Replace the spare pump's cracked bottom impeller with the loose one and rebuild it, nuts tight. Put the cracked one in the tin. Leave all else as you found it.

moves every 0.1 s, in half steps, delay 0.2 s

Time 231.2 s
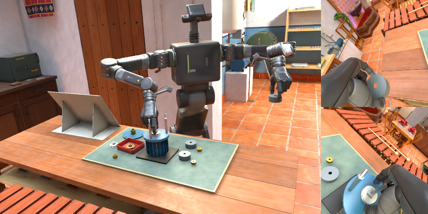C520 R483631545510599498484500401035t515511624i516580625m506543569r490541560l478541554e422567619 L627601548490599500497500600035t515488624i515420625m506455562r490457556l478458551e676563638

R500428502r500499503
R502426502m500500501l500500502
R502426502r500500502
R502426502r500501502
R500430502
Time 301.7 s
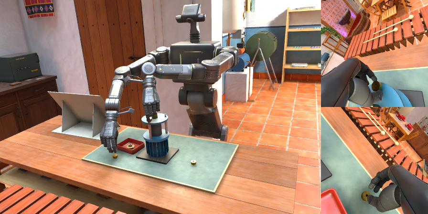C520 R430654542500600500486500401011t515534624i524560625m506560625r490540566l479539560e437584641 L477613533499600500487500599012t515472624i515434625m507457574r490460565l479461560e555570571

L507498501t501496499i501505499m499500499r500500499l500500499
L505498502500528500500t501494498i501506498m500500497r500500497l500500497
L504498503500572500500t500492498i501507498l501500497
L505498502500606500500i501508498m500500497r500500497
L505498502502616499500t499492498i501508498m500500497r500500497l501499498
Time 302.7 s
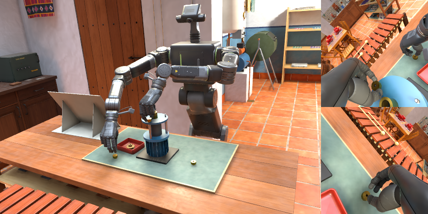C520 R430654542500600500486500401011t515534624i524560625m506560625r490540566l479539560e437584641 L477613534501600500570499571008t517469624i516436625m507456568r490460561l479461555e573572563

L504496498501592502500t498490497m500500497r500499498l500499498
L502498499501590502500e453496517
L502496499499584503500t499492498i501507499
L500496500499552503500t499498500i500502500m500500501r500501501l500501501
L500496500501514502500t500501500i500499500m500500502l500501501
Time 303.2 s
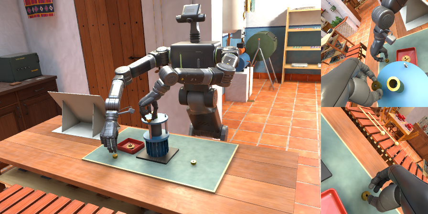C520 R430654542500600500486500401011t515534624i524560625m506560625r490540566l479539560e437584641 L478613534501600500600499497008t517470624i515436625m507456564r490459557l479460552e570575564

L502496499500464500500t499501500i500498500
L503496501500430500500t499501500i500497500e559498480
L504496503501412502500
L503494505501410502500t500500499e533498490
L502494504501410502500t500502500m500500503r500500502l501500502e506512499
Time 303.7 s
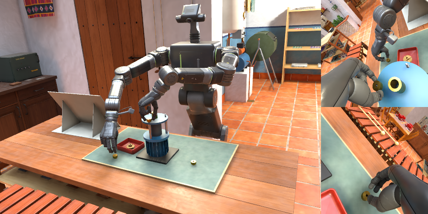C520 R430654542500600500486500401011t515534624i524560625m506560625r490540566l479539560e437584641 L477612533501600500600499506013t517473625i515433625m507456565r491460558l478460553e571574564

L499496503500402500500t499502500i500499500m500500506r500500503l501502503
L499496503500396500500t499502500m500500506l500501505
L499498503500390500500i500499500m500500505r499499505
L501500502500384500500t499499500m499500504r499499505l500499504
L503502501499382498500t499496500i500504500
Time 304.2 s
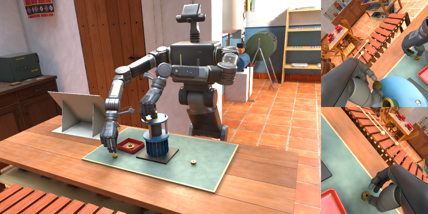C520 R430654542500600500486500401011t515534624i524560625m506560625r490540566l479539560e437584641 L477612534500600501561500579015t516475624i515432625m507457571r491460561l479462556e572573563

L502502504499382498500r500500502e391474554
L502500504499416498500t500496500
L504496503499458498500t500496500i499499500
Lt500496500
Lt500498499i500504499
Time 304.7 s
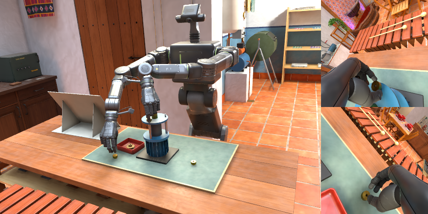C520 R430654542500600500486500401011t515534624i524560625m506560625r490540566l479539560e437584641 L477613534499600500478500598010t515471624i515434625m506457574r490460566l479461560e551569573

Lt500494498i501509498m500500497r500500497l500500498
Lt501491497i502512497l501500497
Rt500493501i500509502m500496497 Lt500490497m500500497r500500497
Rt500478503i498524503m499485482 Lt500490497m500500497r500500497l501499497
Rt500465501i495536501m499482463 Lm500500497r500500497
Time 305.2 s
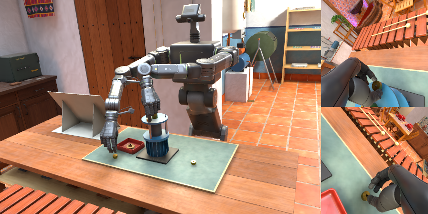C520 R430654542500600500486500401011t515534624i524560625m506560625r490540566l479539560e437584641 L477613534500600500476500597008t516469624i515436625m506457571r490460563l479461557e550569574

Rt500463498i492535497m501489458 Lm500500497l500500498
Rt500473496i493523495m501500469 Lm500500497r500499497l500500498
Rm501502485
Lm500500497r500499497l500499498
hold
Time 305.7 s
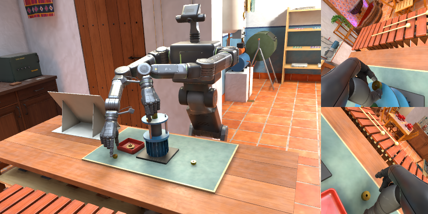C520 R430654542500600500486500401067t515491624i516603625m506543577r490540566l479539560e437584641 L477613534500600500476500597008t516469624i516435625m506456567r490460559l479460554e550569574

R504500503t500504501i500496501 L503496501500514500500m500499497r500499498l500499498e512490492
R503508501t500510502i500490502 L503498501500554500500
R503518501t500515501i500489501 L503498501500594500500e588500452
R504526500t500513500i500488500 L505498502503614501500m500499499r499499499l500499499
R504530500t500510500i500488500 L505498502503616501500e590508465
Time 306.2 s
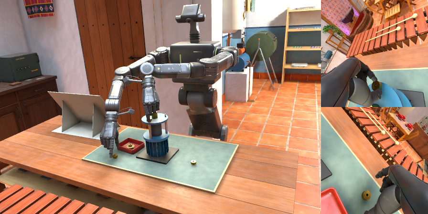C520 R430655542500600500486500401065t515492624i515601625m507543575r490540566l479539560e438585641 L477613534501600500491500600008t515469624i515435625m506456563r490458557l478459552e554568571

R501528502t500510500i500487500 L503498501501612502500
R502518504t500514500i500487500 L503498501501604502500
R502508504i500488500 L503498501501598502500e528512493
Rt500510500i500488500 L501498502501594502500
Rt500509500i500488500 L501496502501590502500
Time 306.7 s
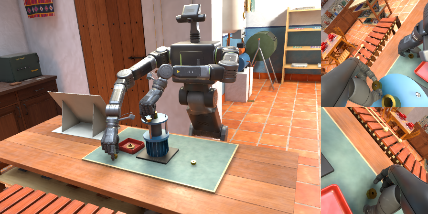C520 R430663542500600500486500401032t515514625i515579625m507543575r490540566l479539560e440589640 L477613534501600500583499556009t516469624i516435625m506455562r489458556l478458551e574571562

Rt500509500i500488500 L501498502501590502500
Rt500510500i500495500 L500498500501590502500t501491498i501509498r500499500
Rt500509500i500495500 L501496502501566502500t500496499i500504499
Rt500503499i500495499m500500499 L502496504498530501500t499500500i500499500r500501500
Rt500505498i501490498m500500497r500500498l500500498 L504496503497484499500t499500500i500498500r500501500
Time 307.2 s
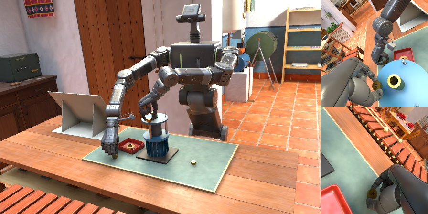C520 R430663542500600500486500401011t515527625i515564626m507543574r490540566l479539560e441589640 L477613533500600501598500481009t517470624i516436625m506455562r490457556l478458551e568573565

Rt501509497i502487496r500500497l501500497 L503496501499442498500t499501500i500497500e549496482
R504496503t501510497i502489496m500500497 L503496501500416500500t499501499i500497500
R504486503t501512497i502489497m500500497r500500497l501501497 L504496503501412502500i500499500
R502476504t501513497m500500497r500500497 L503496505501414502500e515506495
R500462504m500500497l500500498 L502496504500410500500
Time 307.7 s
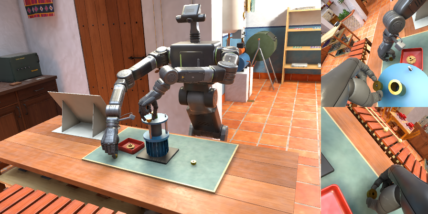C520 R430663542500600500486500401009t515527624i516561625m507543571r490540563l479539557e441589640 L477612533501600500599500516014t516473624i515433625m506455562r490458556l478458551e573572563

R499446507t501512497m500500497r500500497l500500498 L499496503500404500500t500501500m500500501r500500501l500500501
R499430512 L501496502500396500500
R494420529500504500500t501511497i502488496m500500497r500501497l500501498e460448531 L501500502500392500500t500502500i500499500m500501505r500501504l501502503
R491416549502506499500 L501500502499386498500t499499501i499501501m500502511r500502509l501503508
R484414566502508499500m500500497l500501498 L502502504499380498500t500498501i500503501
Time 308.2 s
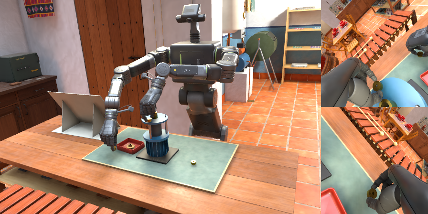C520 R429650543500600500486500401009t515529624i516562626m507543567r490540559l479540554e436583643 L477612534499600501554500584014t516473623i515433625m506455563r490458557l478458552e572571563

R481418574500510500500i501488496m500501498r500501498 L503500505499390498500t500497501i500504500e391480556
R480420577500510500500 L504500504499432498500t500495500i501506499r500500502
R482420576502508499500 Lt500497500i500503499
R486418576502508499500m500501499r499502499l500501499 L507500501502494499500t500496499i501507499
R486418576502510499500 L507500501502510499500t500493497i501511497m500500497r500500497l501499498
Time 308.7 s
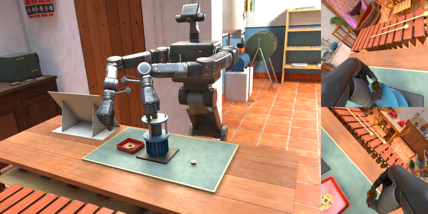C520 R425630560500600499478499402009t515528624i515561625m507544563r490542556l478541551e424570660 L477612534499600499477500597010t515471625i515434626m506457574r490460566l478461559e551567573

R484418575502510499500 L505500502502550499500t500490497i501513497
R481420574502510499500 L504500503500592500500t500489497i501512496m500500497r500500497l501499497
R486426567500508500500e490472561 L505498502500614500500m500500497r500500497l501500498
R489436559500506500500 L505498502500616500500m500500497l500500498
R491452545502504499500 L505498502500612500500m500500497r500500497l500500498e573510475
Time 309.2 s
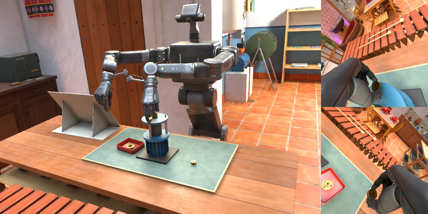C520 R420610579500600500470500405010t515528624i515561625m507545562r490543556l478542550e418562680 L477613534500600500518500598008t516470624i515437625m506457571r490460563l479460557e559568568

R492468529 L505498502501608502500
R498482514502502499500 L504498500501600502500m500500497r500499497l500499498
L504498498501596502500
L504498498501592502500
L502498499501592502500t498490497m500499498r500499498l500499498e461506512
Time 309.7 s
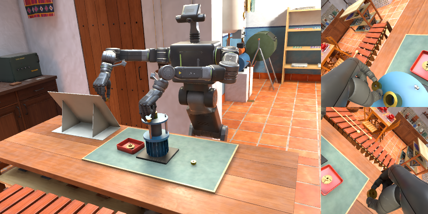C520 R419601588500600500467500406010t515528624i515561625m507545562r490543556l478542550e417558689 L477613534501600500590499544008t517470624i515436625m506457566r490460559l478459554e575572562

L502498499501592502500t498491497i502511497m500500498
L502498499501570502500t499495499i501505499m500500499r500500499l500500499
L503498501499536503500t500499500i500499500m500501501r500501501l500501501
L504496500498490501500t501500500
L504496500500446500500t500501500i500497500r500500501
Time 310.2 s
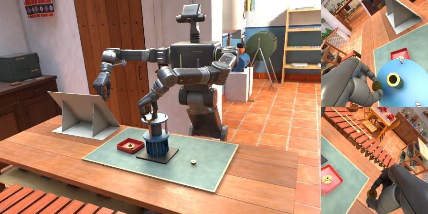C520 R418601588500600500467500406010t515528624i515561625m507545562r490543556l478542550e417558689 L477613534501600500597499476010t517472624i516437625m506456564r490459557l478458552e565573566

L504496500501418502500i500497500e561494479
L504494503499412503500t500502500i500497500
L502494504501412502500e521496494
L500496504501410502500t499502500m500500504r500500502l501501502e498506501
L499498503500404500500m500500506r500502503l501501504
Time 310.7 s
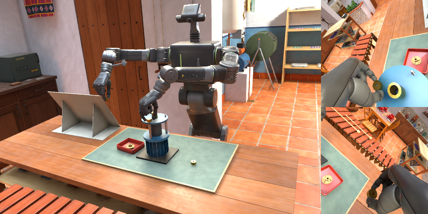C520 R419601588500600500467500406010t515528624i515561625m507545562r490543556l478542550e417558689 L478612533501600499596500529014t517473624i515432625m506457565r490459558l478459553e575572562

L501496502500400500500t498501500i500499500m500500506r500500506
L503498501500392500500m500499504r500500504l500500503
L503500501500384500500t499497500i500502500m500499504r500499505l500501504
L503502501499380498500t500495500i500505500
L504502503499388498500e393472555
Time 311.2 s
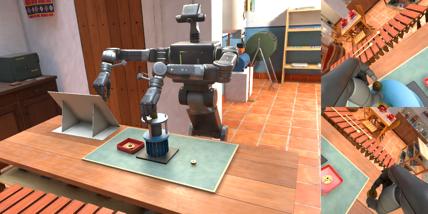C520 R418601588500600500467500406010t515528624i515561625m507545562r490543556l478542550e417558689 L477612534500600500539500592016t515475624i515431625m506457572r490460564l478460557e569571564

L504498504499426498500t499500500i500505500
Lt500499499i500502499
Lt501495498i501507498m500500499r500500498l500499498
Lt501490498i501510497m500500497r500500497l501500497
Ll501499497
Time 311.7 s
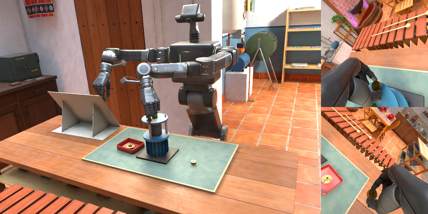C520 R418602588501600500467500406010t515528624i515561625m507545562r490543556l478542550e417558689 L477613534500600500476500597011t515471624i515434626m507456574r490460566l478461560e550567574

Lm500500497r500500497l501499497
Lt500491497i502510497m500500497r500500497
R499498503 Lm500500497l500500498
Lm500500497r500500497l500500498
Li501510497m500500497l500500498
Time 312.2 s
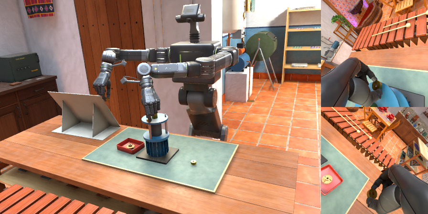C520 R418601588500600500467500406010t515528624i515561625m507545562r490543556l478542550e417558689 L477613534500600500476500597008t516469624i516435625m507456570r490460562l479460555e550567574

hold
Lm500500497r500499497l500499498
hold
L503498501500524500500m500500497l500499498
L503498501500568500500m500499498r499499499
L504498500501602502500e596506450
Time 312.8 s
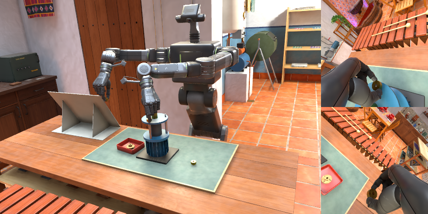C520 R418602588500600500467500406010t515528624i515561625m507545562r490543556l478542550e417558689 L477613534500600500477500597008t516469624i516435625m507456565r491459557l479459552e550567574

L504498500501616502500
L503498501501616502500r500498499
L503498501501608502500e564512480
L503496501501602502500e543506488
L503496501501594502500
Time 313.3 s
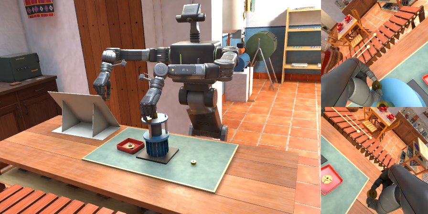C520 R418601588500600500467500406010t515528624i515561625m507545562r490543556l478542550e417558689 L477613534501600500562500578009t516469624i515436625m507455563r490457556l478459551e570569564

L503496501501590502500
L503496501501588502500
L503496501501588502500
L503496501500586500500t499492498i501508498
L501496502498560501500t499497499i500503499
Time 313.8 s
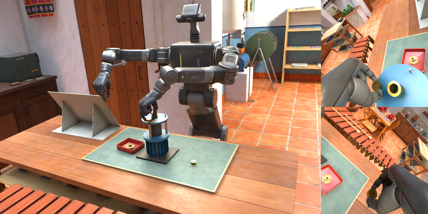C520 R418602588500600500467500406010t515528624i515561625m507545562r490543556l478542550e417558689 L477613534501600500599499516009t516470624i515436625m507455563r490457556l478459551e574573563

L501496502498524501500t500501500i500499500
L503496501498474501500i500498500
L504496500500434500500t500500499i500497500e558494478
L505496502500414500500t500500499
L504494504500412500500
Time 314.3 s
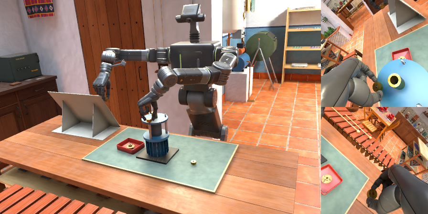C520 R418602588500600500467500406010t515528624i515561625m507545562r490543556l478542550e417558689 L477613533500600500599500488013t516473624i515435625m507455563r490457556l478459551e566573565

L502496504500414500500e514500497
L501496502500408500500e489526505
L501500502500396500500
L503500501500388500500t500501501i500499501m500501505r500501502l500502502
L502498499498384501500t500502501m500501506r500502506l500502505
